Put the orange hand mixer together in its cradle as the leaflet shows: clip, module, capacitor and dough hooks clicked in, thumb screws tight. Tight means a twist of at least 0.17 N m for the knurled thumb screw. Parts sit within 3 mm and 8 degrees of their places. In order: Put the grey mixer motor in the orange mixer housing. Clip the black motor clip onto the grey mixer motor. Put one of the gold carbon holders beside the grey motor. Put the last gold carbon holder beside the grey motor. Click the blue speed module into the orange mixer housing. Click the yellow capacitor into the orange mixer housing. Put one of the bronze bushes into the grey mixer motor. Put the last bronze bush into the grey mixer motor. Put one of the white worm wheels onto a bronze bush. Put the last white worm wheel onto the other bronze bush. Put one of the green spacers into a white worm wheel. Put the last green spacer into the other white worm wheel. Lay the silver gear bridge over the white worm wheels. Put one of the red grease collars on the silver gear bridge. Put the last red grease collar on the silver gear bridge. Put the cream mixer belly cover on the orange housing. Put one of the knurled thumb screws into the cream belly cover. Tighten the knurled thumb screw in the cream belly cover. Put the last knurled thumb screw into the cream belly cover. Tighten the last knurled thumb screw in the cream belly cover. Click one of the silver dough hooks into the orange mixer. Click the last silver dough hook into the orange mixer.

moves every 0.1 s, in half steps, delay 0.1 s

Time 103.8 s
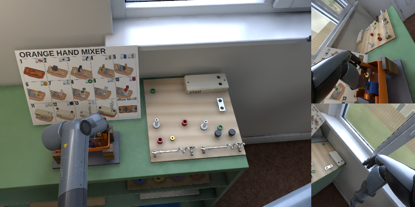C558 R629650394500600501460499592096t517487622i529606623m506607625r482607621e698663346 L457727363491596528421510440009t516471623i525436625m506456569r487459561e466681253

L500490500
L502470499
L514452495499506498500
L535442491495514497500
L552436486492520497500m500500501r500501502
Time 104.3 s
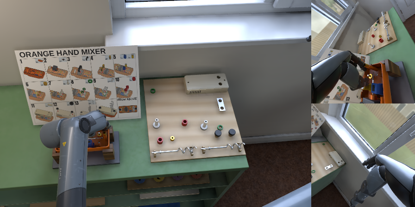C558 R629650394500600501460499592096t517487622i529606623m506607625r482607621e698663346 L458722362492596528420510441011t517473623i525436625m506456572r487459563e465679253

L565430483490524495500i500499500m500500502e497472508
L579434484489528494500m500500502r500501502
L591446489489528494500m500500502r500500502
L598472496490528495500
L602500506489528496500
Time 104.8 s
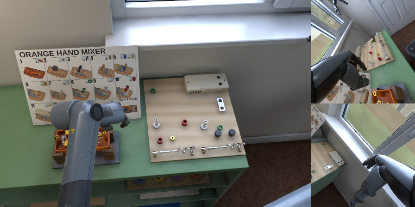C558 R629650394500600501460499592096t517487622i529606623m506607625r482607621e698663346 L477705358501598520409510459011t516473623i525435625m506456574r487460566e465674256

L601526518489528496500
L595546523490528498500e506532564
L589558525489528499500
L585562527489526499500
L579562526490524501500
